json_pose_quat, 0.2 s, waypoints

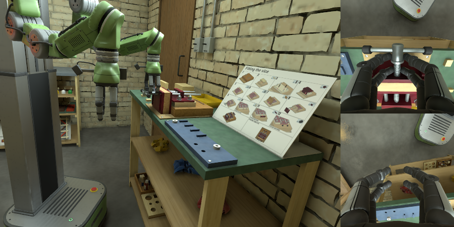R 468 -386 961, 0 0 -100, -35 94 1, 27, tips 18 -22 147, 18 22 147, -18 22 147, -18 -22 147. L 505 51 949, 1 1 -100, -47 88 0, 23, tips 18 20 147, 18 -19 146, -18 -15 147, -18 15 147. Base. Camera 717 -942 1153, -11 95 -29, 99 14 8
{"right": {"position": [0.468, -0.386, 0.961], "rotation": [0.002, 0.175, -0.984, -0.003], "gripper": 0.027, "thumb": [0.018, -0.022, 0.147], "index": [0.018, 0.022, 0.147], "middle": [-0.018, 0.022, 0.147], "ring": [-0.018, -0.022, 0.147]}, "left": {"position": [0.505, 0.051, 0.949], "rotation": [0.006, -0.245, 0.970, 0.002], "gripper": 0.023, "thumb": [0.018, 0.020, 0.147], "index": [0.018, -0.019, 0.146], "middle": [-0.018, -0.015, 0.147], "ring": [-0.018, 0.015, 0.147]}, "base": [0.000, 0.000, 0.000]}

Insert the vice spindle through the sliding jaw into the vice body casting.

{"left": {"position": [0.505, 0.050, 0.957], "gripper": 0.030, "thumb": [0.018, 0.026, 0.147], "index": [0.018, -0.024, 0.146], "middle": [-0.018, -0.022, 0.147], "ring": [-0.018, 0.022, 0.147]}}
